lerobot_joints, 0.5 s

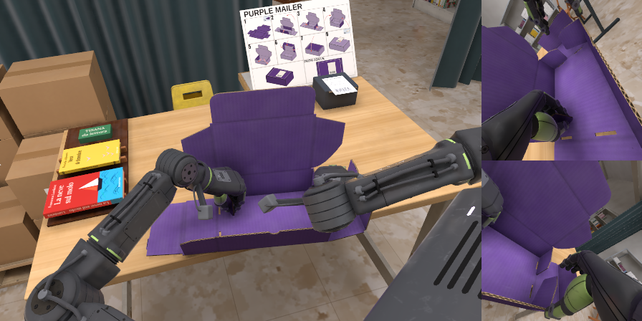R joints 119 0 -99 107 69 -103 107, 435 40 908, 25 -23 -94, 95 -13 28, 81, tips 16 -2 125, 21 92 127, 4 95 125, -13 96 122, -28 96 107. L joints 74 63 -63 101 94 -66 -34, 506 261 825, 20 9 -98, -42 91 0, 0, tips 17 -43 123, 24 -56 125, 4 -53 125, -12 -51 121, -26 -50 108. Torso joints 226. Base. Camera -73 186 1461, 76 5 -64, 1 -100 -6
{"right_j1.pos": 118.5, "right_j2.pos": 0.3, "right_j3.pos": -98.8, "right_j4.pos": 106.6, "right_j5.pos": 69.0, "right_j6.pos": -103.2, "right_j7.pos": 107.1, "right_grip.pos": 84, "right_thumb_x.pos": 15.5, "right_thumb_y.pos": -2.3, "right_thumb_z.pos": 125.2, "right_index_x.pos": 21.3, "right_index_y.pos": 92.0, "right_index_z.pos": 126.6, "right_middle_x.pos": 3.7, "right_middle_y.pos": 95.4, "right_middle_z.pos": 125.4, "right_ring_x.pos": -12.5, "right_ring_y.pos": 95.9, "right_ring_z.pos": 122.0, "right_little_x.pos": -27.6, "right_little_y.pos": 95.8, "right_little_z.pos": 106.7, "left_j1.pos": 74.5, "left_j2.pos": 63.1, "left_j3.pos": -63.2, "left_j4.pos": 101.3, "left_j5.pos": 94.2, "left_j6.pos": -66.1, "left_j7.pos": -33.9, "left_grip.pos": 0, "left_thumb_x.pos": 16.6, "left_thumb_y.pos": -42.9, "left_thumb_z.pos": 123.5, "left_index_x.pos": 24.1, "left_index_y.pos": -55.7, "left_index_z.pos": 125.5, "left_middle_x.pos": 3.8, "left_middle_y.pos": -52.9, "left_middle_z.pos": 124.9, "left_ring_x.pos": -12.4, "left_ring_y.pos": -50.9, "left_ring_z.pos": 120.9, "left_little_x.pos": -26.1, "left_little_y.pos": -50.1, "left_little_z.pos": 108.4, "t1.pos": 225.6, "forward.pos": 0.0, "left.pos": 0.0, "turn_left.pos": 0.0}

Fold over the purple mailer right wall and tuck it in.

{"right_j1.pos": 113.0, "right_j2.pos": 37.9, "right_j3.pos": -87.3, "right_j4.pos": 123.5, "right_j5.pos": 70.9, "right_j6.pos": -79.7, "right_j7.pos": 83.3, "right_grip.pos": 79, "right_thumb_x.pos": 15.1, "right_thumb_y.pos": 0.4, "right_thumb_z.pos": 124.3, "right_index_x.pos": 21.3, "right_index_y.pos": 89.9, "right_index_z.pos": 125.4, "right_middle_x.pos": 3.8, "right_middle_y.pos": 90.0, "right_middle_z.pos": 125.4, "right_ring_x.pos": -12.5, "right_ring_y.pos": 90.8, "right_ring_z.pos": 122.0, "right_little_x.pos": -27.6, "right_little_y.pos": 92.8, "right_little_z.pos": 107.7, "left_j1.pos": 73.4, "left_j2.pos": 62.7, "left_j3.pos": -64.1, "left_j4.pos": 100.5, "left_j5.pos": 94.0, "left_j6.pos": -66.0, "left_j7.pos": -34.5, "left_grip.pos": 0, "left_thumb_x.pos": 18.9, "left_thumb_y.pos": -72.1, "left_thumb_z.pos": 108.6, "left_index_x.pos": 19.9, "left_index_y.pos": -38.1, "left_index_z.pos": 117.7, "left_middle_x.pos": 4.5, "left_middle_y.pos": -44.0, "left_middle_z.pos": 121.1, "left_ring_x.pos": -12.0, "left_ring_y.pos": -48.7, "left_ring_z.pos": 120.0, "left_little_x.pos": -27.1, "left_little_y.pos": -50.3, "left_little_z.pos": 108.5, "t1.pos": 225.5, "forward.pos": 0.0, "left.pos": 0.0, "turn_left.pos": 0.0}
